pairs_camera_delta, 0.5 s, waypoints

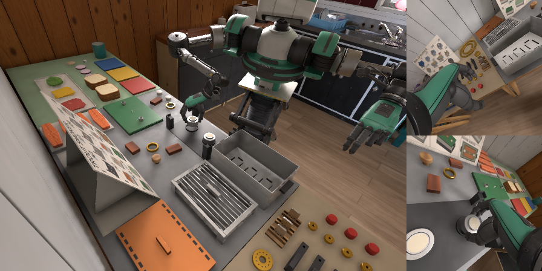R -48 -73 980, -7 76 65, -100 -7 -2, 44, tips 16 16 124, 24 75 125, 6 75 125, -10 42 56, -22 42 51. L 453 22 644, -7 76 65, 72 -41 55, 64, tips 15 -7 125, 24 -86 126, 6 -86 125, -10 -40 66, -22 -39 59. Base. Camera 638, 7 -76 -65

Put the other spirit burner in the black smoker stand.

R: position x=-1 y=+3 z=+2 rotation rx=-0.1 ry=+0.3 rz=-0.1 grip=-14 thumb thumb_x=+1 thumb_y=+27 thumb_z=-6 index index_x=-2 index_y=-14 index_z=-3 middle middle_x=+0 middle_y=-13 middle_z=-4 ring ring_x=+0 ring_y=+0 ring_z=+0 little little_x=+1 little_y=+0 little_z=+0 | L: position x=+1 y=+0 z=+0 rotation rx=+0.1 ry=-0.3 rz=-0.2 grip=+1 thumb thumb_x=+0 thumb_y=+0 thumb_z=+0 index index_x=+0 index_y=+0 index_z=+0 middle middle_x=+0 middle_y=+0 middle_z=+0 ring ring_x=+0 ring_y=+0 ring_z=-1 little little_x=+0 little_y=+0 little_z=-1 | base forward=+0 left=+0 turn_left=+0.0
